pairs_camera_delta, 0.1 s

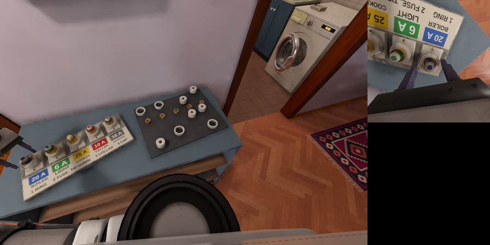R -617 136 562, 1 60 80, -40 73 -55, 60. Base. Camera 1419, 0 -60 -80

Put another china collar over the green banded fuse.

position x=+22 y=-33 z=-15 rotation rx=+0.1 ry=+0.1 rz=+0.0 grip=+3
